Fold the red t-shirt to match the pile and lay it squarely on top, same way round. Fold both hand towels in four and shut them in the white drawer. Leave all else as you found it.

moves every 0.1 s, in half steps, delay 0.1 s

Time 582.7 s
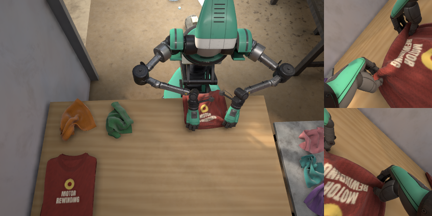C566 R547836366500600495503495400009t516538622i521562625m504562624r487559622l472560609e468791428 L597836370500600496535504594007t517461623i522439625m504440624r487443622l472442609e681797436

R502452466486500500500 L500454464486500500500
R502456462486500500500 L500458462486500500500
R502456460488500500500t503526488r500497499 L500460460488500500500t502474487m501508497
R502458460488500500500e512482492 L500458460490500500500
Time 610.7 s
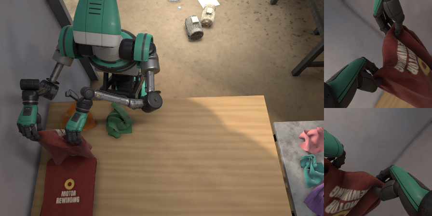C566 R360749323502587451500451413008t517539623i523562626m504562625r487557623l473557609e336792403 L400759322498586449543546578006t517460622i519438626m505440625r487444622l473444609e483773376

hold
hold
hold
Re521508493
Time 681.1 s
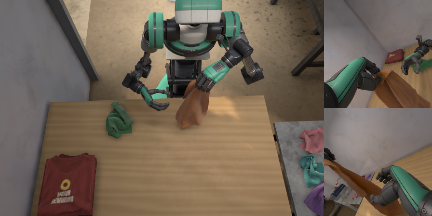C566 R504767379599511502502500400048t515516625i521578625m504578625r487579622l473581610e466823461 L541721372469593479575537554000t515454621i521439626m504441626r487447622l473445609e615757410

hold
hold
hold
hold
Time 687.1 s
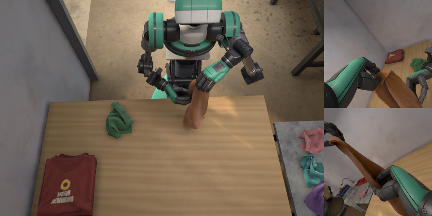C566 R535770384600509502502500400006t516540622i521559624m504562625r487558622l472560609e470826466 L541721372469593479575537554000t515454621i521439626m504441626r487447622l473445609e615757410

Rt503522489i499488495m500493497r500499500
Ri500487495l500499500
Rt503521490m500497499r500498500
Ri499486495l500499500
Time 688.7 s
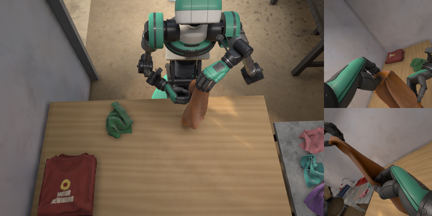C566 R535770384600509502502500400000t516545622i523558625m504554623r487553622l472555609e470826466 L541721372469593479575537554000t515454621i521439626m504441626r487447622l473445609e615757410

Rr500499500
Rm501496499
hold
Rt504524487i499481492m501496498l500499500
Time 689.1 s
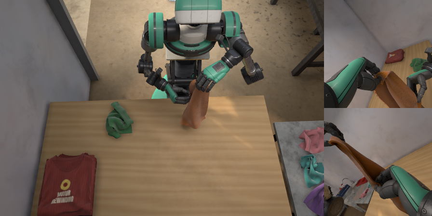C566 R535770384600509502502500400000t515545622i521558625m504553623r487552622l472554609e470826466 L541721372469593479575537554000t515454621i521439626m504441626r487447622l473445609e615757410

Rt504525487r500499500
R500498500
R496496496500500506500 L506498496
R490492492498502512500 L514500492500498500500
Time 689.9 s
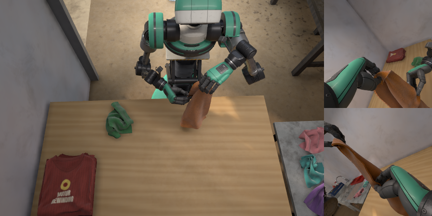C566 R531768380597523499500497400000t515545622i520558625m504554623r487551622l472553609e464822456 L546721369470593478574537555000t515454621i521439626m504441626r487447622l473445609e618758411

R481478477493508528500 L533504481500496498500
R481476477493506528500 L531506483500496498500
R483474475493506528500m500495498 L531508481502496500500
R485472474493506528500 L531508481502496500500
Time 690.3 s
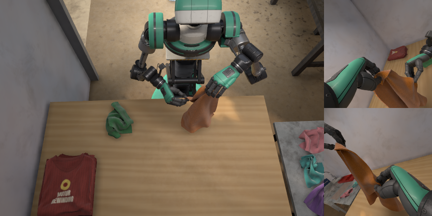C566 R527764375591541493496492400000t515545622i520558625m504554623r487551622l472553609e458814444 L552722365471593477573537558000t515454621i521439626m504441626r487447622l473445609e620759412

R485472476495508528500 L531510481500496500500
R485470476495508528500 L529512483500494498500
R487468476493508528500 L524514485
R489468474493506528500 L524512485500496500500
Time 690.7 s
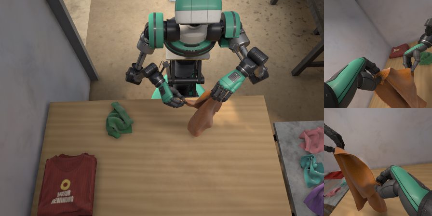C566 R524759370581557488494488401000t515545622i520558625m503553624r487551622l472553609e454804433 L558725361472593477571536560000t515454621i521439626m504441626r487447622l473445609e623760413

R489468474493506528500 L525514483500496500500
R491466474493506528500 L523516483500496500500
R491466474493508528500i500480492 L521516483500496498500
R493464474493508528500 L520516485500496498500
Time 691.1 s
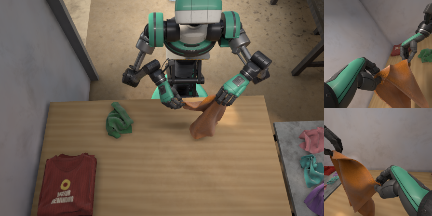C566 R521752363566572481492481402000t516545622i522558626m503553624r487551622l472553609e453793424 L563728357473593476570536562000t515454621i521439626m504441626r487447622l473445609e625762414

R495464474493508528500 L520518485500496500500
R497464474493506528500i494483493l500499500 L518520485500496500500
R501464474493506528500t503524487r500499500 L514520484500496500500
R503462474493506528500 L512520484502494498500
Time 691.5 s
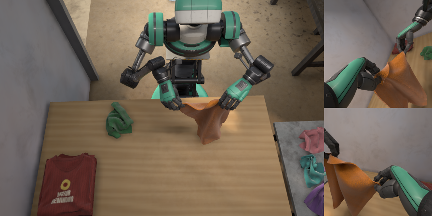C566 R519746358552582476492476403000t515546622i525555625m503554624r487551622l472552609e454781417 L567732354474594476568535564000t515454621i521439626m504441626r487447622l473445609e627765415

R505462472493508526500 L512520484
R507462472493508526500m501494497 L510520486500496500500
R507462472493508528500 L510522486500496500500
R507462474493506528500i495483492 L508522486500496500500
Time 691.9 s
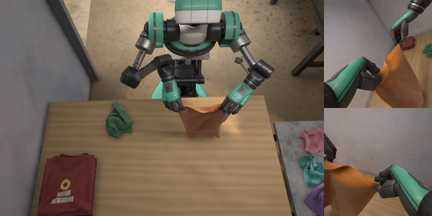C566 R520739352535589470493471405000t515547622i525555626m503554624r487550622l472552609e458769411 L569736351475594476567535566000t515454621i521439626m504441626r487447622l473445609e628767416

R505470478493504522500 L506518488500496500500
R502478484496504516500i497482492 L502512492
R500488492 L500506496
R500492498
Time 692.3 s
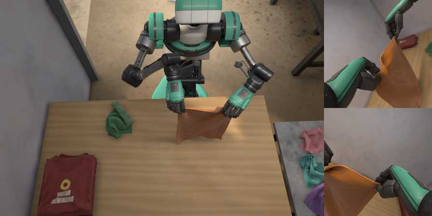C566 R520734348521592467494467406000t515547622i525555626m503554624r487550622l472552609e461762409 L570740349476594475565534568000t515454621i521439626m504441626r487447622l473445609e629769417

L500500500
Ri493484493
hold
hold
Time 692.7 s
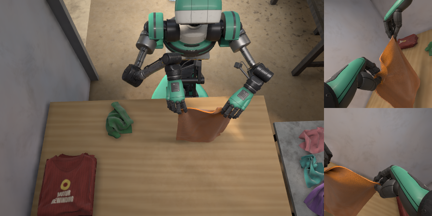C566 R520734348521592467494467406000t514547621i524555626m503554624r487550622l472552609e461762409 L570740349476594475565534568000t515454621i521439626m504441626r487447622l473445609e629769417

Ri496482492
hold
hold
hold
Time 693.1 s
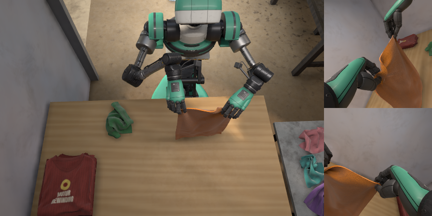C566 R520734348521592467494467406000t514547621i524555626m503554624r487550622l472552609e461762409 L570740349476594475565534568000t515454621i521439626m504441626r487447622l473445609e629769417

hold
hold
hold
hold
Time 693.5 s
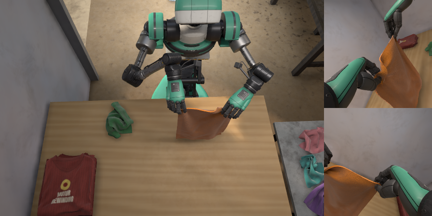C566 R520734348521592467494467406000t514547621i524555626m503554624r487550622l472552609e461762409 L570740349476594475565534568000t515454621i521439626m504441626r487447622l473445609e629769417

hold
hold
hold
hold
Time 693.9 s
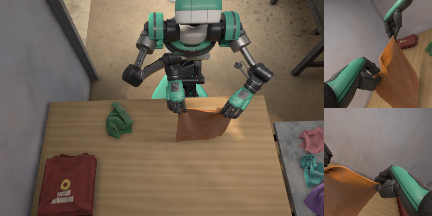C566 R520734348521592467494467406000t514547621i524555626m503554624r487550622l472552609e461762409 L570740349476594475565534568000t515454621i521439626m504441626r487447622l473445609e629769417

hold
hold
hold
hold
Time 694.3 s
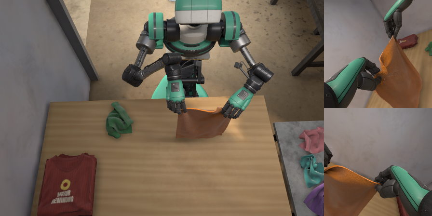C566 R520734348521592467494467406000t514547621i524555626m503554624r487550622l472552609e461762409 L570740349476594475565534568000t515454621i521439626m504441626r487447622l473445609e629769417

hold
hold
hold
hold
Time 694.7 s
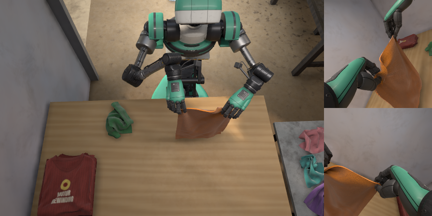C566 R520734348521592467494467406000t514547621i524555626m503554624r487550622l472552609e461762409 L570740349476594475565534568000t515454621i521439626m504441626r487447622l473445609e629769417

hold
hold
hold
hold
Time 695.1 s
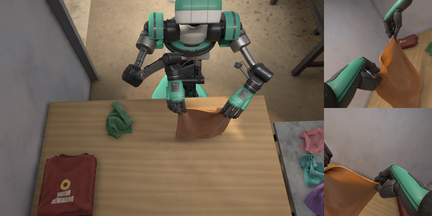C566 R520734348521592467494467406000t514547621i524555626m503554624r487550622l472552609e461762409 L570740349476594475565534568000t515454621i521439626m504441626r487447622l473445609e629769417

hold
hold
hold
hold
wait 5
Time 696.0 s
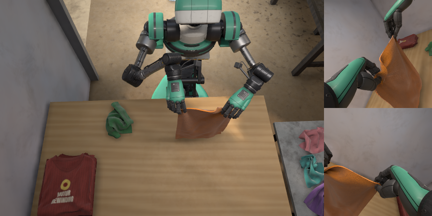C566 R520734348521592467494467406000t514547621i524555626m503554624r487550622l472552609e461762409 L570740349476594475565534568000t515454621i521439626m504441626r487447622l473445609e629769417

hold
R500500510 L500500510500500498500
R499502520 L499500522
R499502534502500502500 L499500536502500498500
R499500544 L499500544
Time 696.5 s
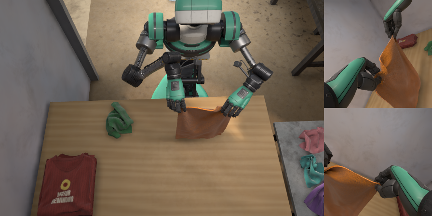C566 R520734351521592467494467406000t514547621i524555626m503554624r487550622l472552609e460762409 L570740352477594476566533568000t515454621i521439626m504441626r487447622l473445609e630770418

R499500550502498500500e484494506 L499500548502500498500
R499502550504498500500e474486509 L499502550
R499504550e466478513 L499502550502500496500
R499504550e470476513 L499504550504500496500
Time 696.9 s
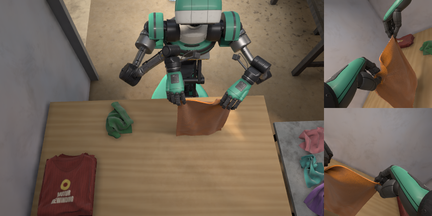C566 R520735362520593469495469405000t514547621i524555626m503554624r487550622l472552609e456760411 L570741363479595477566532568000t515454621i521439626m504441626r487447622l473445609e633772420

R499504548504500500500e470478513 L499504550
R499504548e472476513 L499504548504500498500
R499504548506498500500e472474515 L501504548504500496500
R499508548e474478515 L499508548504500496500
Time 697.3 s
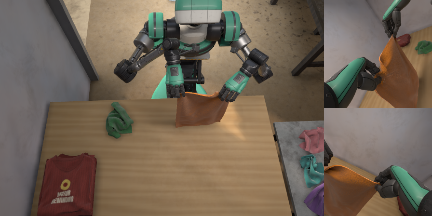C566 R520735371521593471495471404000t514547621i524555626m503554624r487550622l472552609e449756414 L570742372480596479566529569000t515454621i521439626m504441626r487447622l473445609e635773422

R499512542506498500500e471478517 L499512542504500496500
R499524534506498502500e469482519 L499522534506500496500t504477488
R499534518e465488523 L499532520504500496500
R500542504504498500500e467498523 L498540506
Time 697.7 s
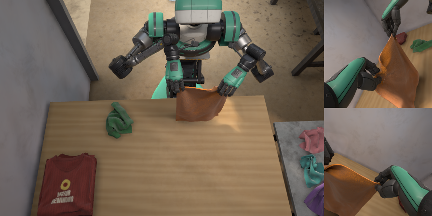C566 R520740378520594474497474404000t514547621i524555626m503554624r487550622l472552609e443752418 L569746379482597481567526570000t515454621i521439626m504441626r487447622l473445609e637775424

R500544492e475512517 L498544492
R500542484e486518512 L500542484
R501540476 L501540476502500500500i499520492
R501536470 L501536470
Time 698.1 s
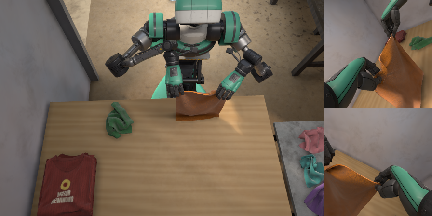C566 R520748375521595475497475403000t514547621i524555626m503554624r487550622l472552609e439755420 L569754376483597482567525570000t515454621i522439626m504441626r487447622l473445609e638780427

R501534466502500500500 L501534466
R501532464 L501532464
R501532462 L499532464
R501532464 L499532464500500498500
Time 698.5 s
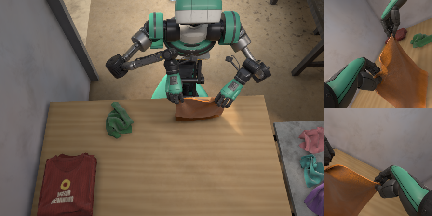C566 R520755368520595476497476403000t514547621i524555626m503554624r487550622l472552609e439759421 L570761369483597483567525570000t516454622i523439626m504441626r487447622l473445609e638784428

R501530464 L501530464
R501530464 L501530464
R501532464 L501532464
R501530464500500500500 L501532464
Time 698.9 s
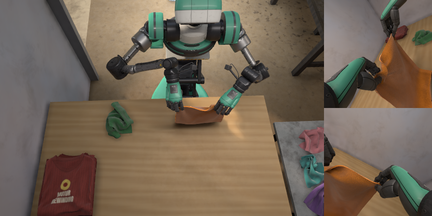C566 R520762360520595476497476403000t514547621i524555626m503554624r487550622l472552609e440762421 L570768362484597483567524570000t516454622i523439626m504441626r487447622l473445609e637786428

R501532466 L501532464
R501532466502500498500 L499532466500500500500
R499532466 L499532466
R501532464 L499532466
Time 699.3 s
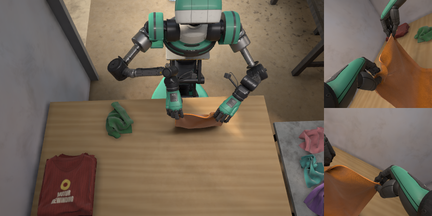C566 R520768354521595477497477403000t514547621i524555626m503554624r487550622l472552609e441765421 L570774355484597483567524570000t516454622i523439626m504441626r487447622l473445609e635787428

R501530464500500500500 L501532464
R501532464 L501532464502500498500
R501530464 L501530464
R501530464500500500500 L499530464
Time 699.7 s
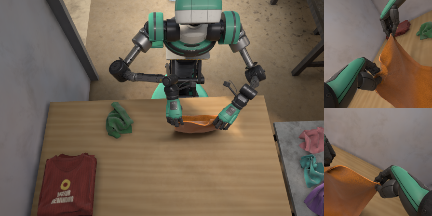C566 R520775346521595477497477403000t514547621i524555626m503554624r487550622l472552609e442768420 L570781347485598484568522570000t516454622i523439626m504441626r487447622l473445609e633788427

R501532464 L501532464
R501532464 L501532464
R501532464 L501532464
R501530466502500500500 L501532464500498500500
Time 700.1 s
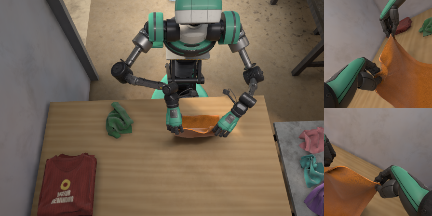C566 R520782338520595478497478403000t514547621i524555626m503554624r487550622l472552609e445771419 L570789339485598484568522570000t516454622i523439626m504441626r487447622l473445609e630789426

R501532466 L501532466
R501534468 L499532468500500498500
R501538472502500500500 L501536474502500498500
R501540480502498498500 L499540480502500498500
